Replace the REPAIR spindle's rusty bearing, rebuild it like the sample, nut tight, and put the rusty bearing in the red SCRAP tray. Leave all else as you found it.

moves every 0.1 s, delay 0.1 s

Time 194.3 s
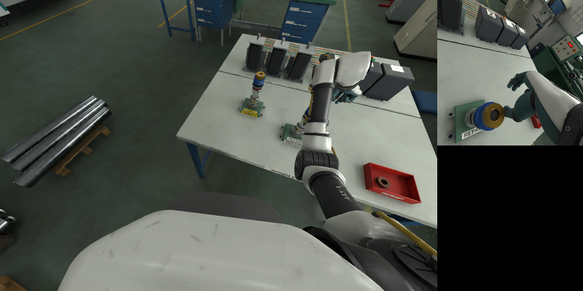C560 R618613367500600500588500548046t508522623i524583625m506584625r490540566l478539560e569603290

R478500510500486500500t505487501
R482499516500487500500t509490501
R487499520500487500500t513496501
R495498521501488500500t515503501
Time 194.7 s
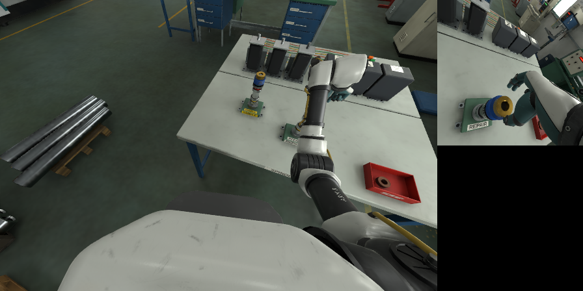C560 R612613369501600500578500562064t503505623i524583625m506584625r490540566l478539560e567605290

R502498520501488500500t513509501
R510498516501487500500t507512501
R514499509500487500500t501512500
R515498500500487500500t496513500
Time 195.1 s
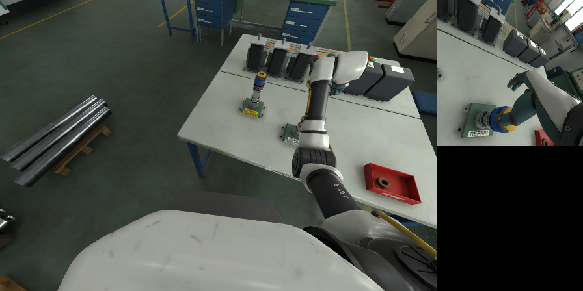C560 R611613377500600500565500576067t523501624i524583625m506584625r490540566l478539560e569601292

R512498492500487499500t493510500
R508498486500486499500
R502499482500486499500t488496501
R494501480500486500500t485489501
